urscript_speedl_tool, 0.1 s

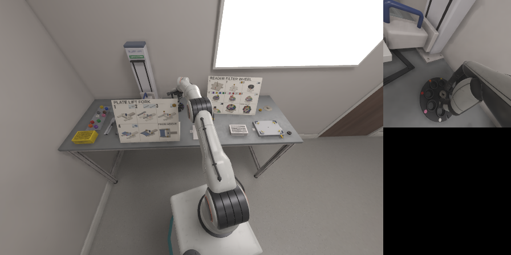R -137 728 906, 0 100 -1, -47 1 88, 16, tips 21 40 177, 22 93 178, 9 62 105, -14 57 94, -30 56 85. Base. Camera 767, 0 76 65, 100 0 0

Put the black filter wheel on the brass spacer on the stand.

speedl(in_tool([0.006, 0.005, 0.020, 0.00, 0.00, 0.00]), a=5)
rq_move(225)
set_thumb([0.000, 0.000, 0.000])
set_index([0.000, 0.000, 0.000])
set_middle([0.000, 0.000, 0.000])
set_ring([0.000, 0.000, 0.000])
set_little([0.000, 0.000, 0.000])
set_base([0.000, 0.000, 0.00])
